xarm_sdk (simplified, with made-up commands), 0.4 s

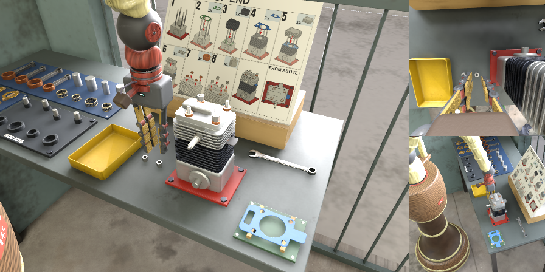R 468 247 72, 1 0 -100, 71 -71 0, 24. Camera 403 -329 542, 24 75 -62, 95 -31 -1
arm.set_servo_cartesian([467.9, 246.7, 72.3, 179.8, -0.3, 45.1])
arm.set_gripper_position(156)

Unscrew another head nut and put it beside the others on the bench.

arm.set_servo_cartesian([467.7, 246.4, 133.4, 179.9, 0.0, 36.4])
